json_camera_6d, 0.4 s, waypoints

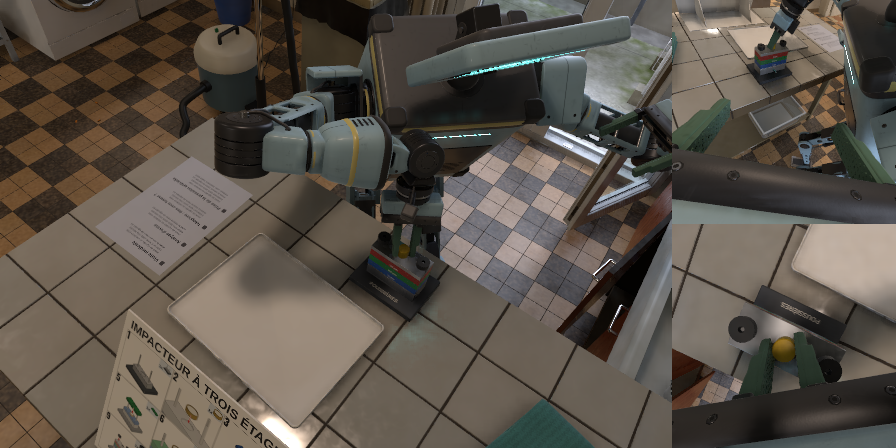R 135 51 1022, -7 85 53, -100 -5 -4, 23. L 564 -146 1012, -90 39 18, -20 -75 62, 110. Base. Camera 950, 6 -62 -78
{"right": {"position": [0.135, 0.051, 1.022], "rotation": [0.008, 0.528, -0.850, -0.998, -0.054, -0.043], "gripper": 0.023}, "left": {"position": [0.564, -0.146, 1.012], "rotation": [-0.385, -0.525, -0.759, -0.202, -0.755, 0.624], "gripper": 0.110}, "base": [0.000, 0.000, 0.000]}

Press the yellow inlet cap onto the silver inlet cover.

{"right": {"position": [0.135, 0.049, 1.020], "rotation": [0.008, 0.528, -0.849, -0.998, -0.054, -0.043], "gripper": 0.038}, "left": {"position": [0.564, -0.147, 1.012], "rotation": [-0.385, -0.525, -0.759, -0.202, -0.755, 0.624], "gripper": 0.110}, "base": [0.000, 0.000, 0.000]}
